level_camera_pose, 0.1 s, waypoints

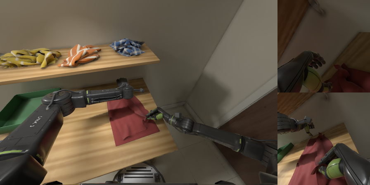R 60 536 305, -92 39 -8, -9 -1 100, 0, tips 14 35 125, 22 48 125, 4 51 127, -13 47 121, -27 49 109. L -125 486 530, -34 85 40, 10 46 -88, 58, tips 15 -10 124, 21 -83 125, 4 -83 125, -13 -83 122, -27 -86 109. Base. Head 0 46. Camera 604, 0 72 70, 100 0 0
R515634326408539492491499600000t500500500i500500500m500500500r500500500l500500500 L469622382466585540510546412058t500500500i500500500m500500500r500500500l500500500 B500500500 E500500

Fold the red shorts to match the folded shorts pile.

R515634326409540491491500600000t506538481i497479489m500487492r500501500l500501500 L467619378471587539509543410058
